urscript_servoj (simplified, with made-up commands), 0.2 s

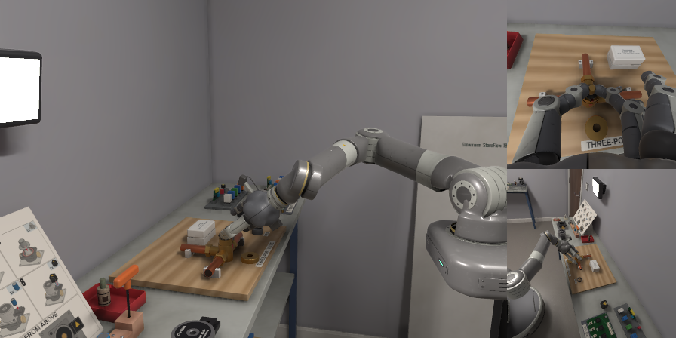R joints 59 81 89 126 74 -97 25, 694 -24 966, 76 -22 -61, -23 -97 6, 6, tips 0 -15 175, 30 95 176, 0 14 177, -30 95 176. Torso joints 723. Base. Camera 443 1036 1379, 16 -96 -21, -99 -16 -1
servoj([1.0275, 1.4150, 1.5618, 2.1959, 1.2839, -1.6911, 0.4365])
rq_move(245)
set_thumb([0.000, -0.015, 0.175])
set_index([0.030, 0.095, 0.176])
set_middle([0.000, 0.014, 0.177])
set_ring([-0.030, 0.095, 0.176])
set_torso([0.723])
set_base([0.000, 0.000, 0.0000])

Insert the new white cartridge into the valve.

servoj([1.0273, 1.4147, 1.5619, 2.1926, 1.2900, -1.6878, 0.4326])
rq_move(241)
set_thumb([0.000, -0.018, 0.175])
set_index([0.030, 0.094, 0.177])
set_middle([0.000, 0.016, 0.177])
set_ring([-0.030, 0.095, 0.177])
set_base([0.000, 0.000, 0.0005])
